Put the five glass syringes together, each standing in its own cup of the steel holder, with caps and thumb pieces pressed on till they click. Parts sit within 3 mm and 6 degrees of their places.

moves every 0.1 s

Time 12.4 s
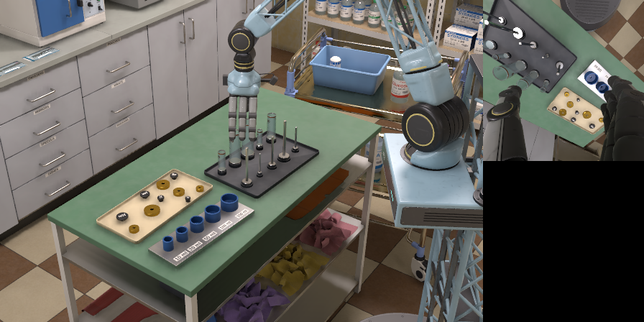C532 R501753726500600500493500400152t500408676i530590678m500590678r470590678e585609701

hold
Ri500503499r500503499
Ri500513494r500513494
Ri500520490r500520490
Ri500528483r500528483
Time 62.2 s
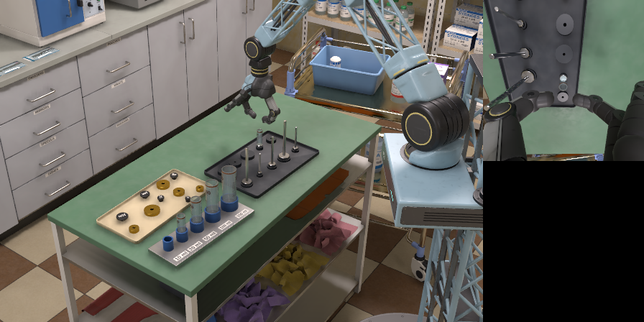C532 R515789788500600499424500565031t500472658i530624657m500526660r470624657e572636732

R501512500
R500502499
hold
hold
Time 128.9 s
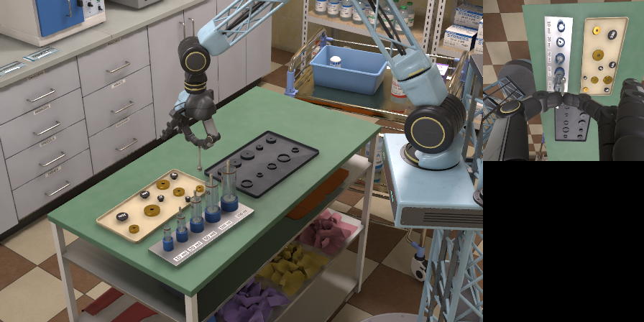C532 R466746674500600500424500565000t500487659i530612668m500508661r470603672e564615688

R468500455t500518488m500473480r500497501
R469501455t500518487i500499500m500473479r500498501e472516487
R470503456t500519487m500472478r500498501
R471508459
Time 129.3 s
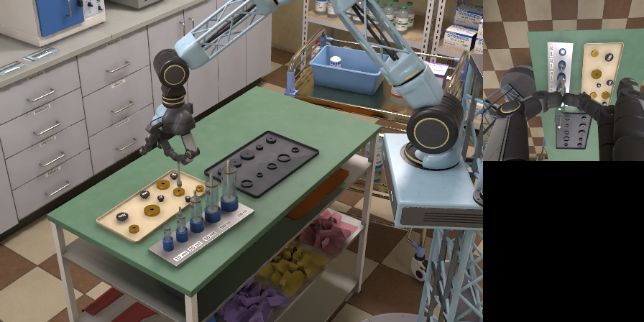C532 R452747655501600500424500566000t500487659i530607671m500508661r470600673e552622681

R475519464t500519486i500502499m500471477r500498501
R481529471
R488535482t500520485m500470475r500498501
R493535491
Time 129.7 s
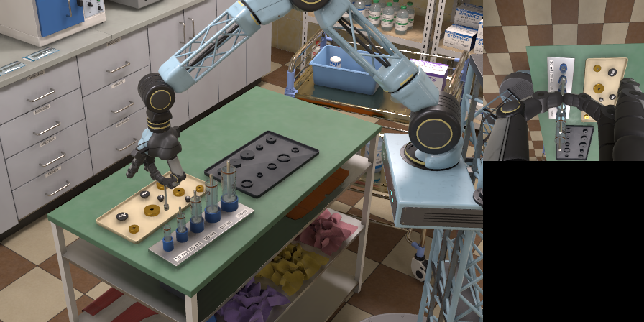C532 R445760644501600500424500565000t500487659i530608670m500508661r470599674e540631675

R497528496t500521484i500501499m500469474r500498501e488513501
R499520499
R501514501m500468473r500497501
R501511500
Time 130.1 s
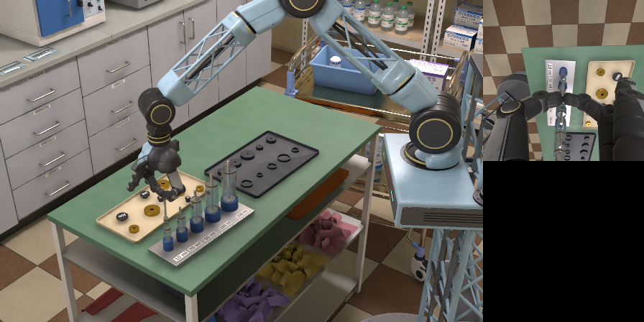C532 R444769643500600500424500565000t500487659i530605672m500508661r470596675e536636675

R500506500i500503498r500498501
hold
hold
hold
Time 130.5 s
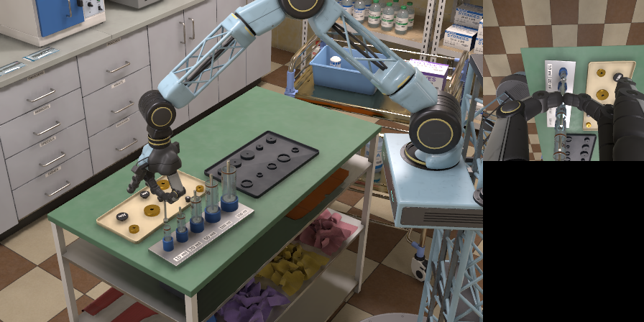C532 R444770643500600500424500565000t500487659i530605672m500508661r470595676e535636675

R500505501499500499500
R499510502498500497500
R499513501
R499513500
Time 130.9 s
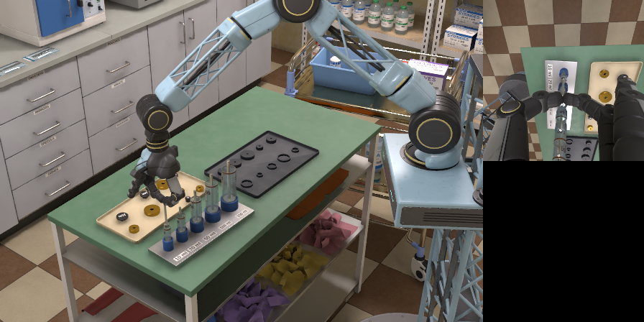C532 R444773644503600498424503565000t500487659i530605672m500508661r470595676e533640677

R500517499
R501525500
R500533501
R500535500e487519503
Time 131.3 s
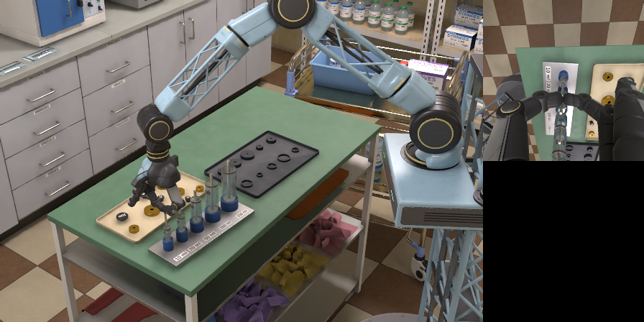C532 R444781643503600498424503565000t500487658i530605672m500508661r470595676e530643676

R501530500e489516503
R501523501
R501515500
R501509500
